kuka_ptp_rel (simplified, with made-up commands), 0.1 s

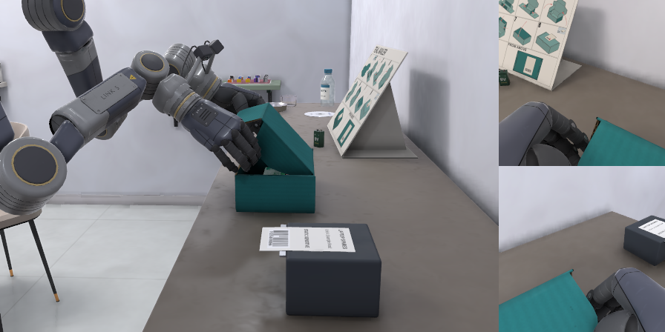R joints 2 38 -63 94 -14 -89 119, 523 39 104, 47 46 -76, 70 -71 0, 0, tips 14 43 123, 21 52 125, 4 52 125, -13 56 121, -27 49 109. L joints 73 29 -85 115 1 -71 90, 515 222 110, 52 -39 -76, -61 -79 -1, 4, tips 17 -39 125, 22 -63 127, 4 -53 126, -13 -59 121, -28 -50 109. Torso joints 625. Base. Camera 690 -909 342, -17 95 -26, 98 18 -1

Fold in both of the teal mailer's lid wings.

R: PTP_REL {A1 1.23, A2 -0.53, A3 -1.10, A4 1.47, A5 -0.17, A6 -0.57, A7 -0.03}
R: GRIP(16.2)
R: SET_thumb({thumb_x -0.4, thumb_y -9.2, thumb_z 1.5})
R: SET_index({index_x 0.4, index_y 6.7, index_z 1.0})
R: SET_middle({middle_x 0.0, middle_y 6.3, middle_z 1.0})
R: SET_ring({ring_x 0.0, ring_y 2.9, ring_z 0.0})
R: SET_little({little_x -0.1, little_y 7.0, little_z 0.1})
L: PTP_REL {A1 0.19, A2 0.03, A3 -0.01, A4 -0.01, A5 0.14, A6 0.10, A7 -0.14}
L: GRIP(0.0)
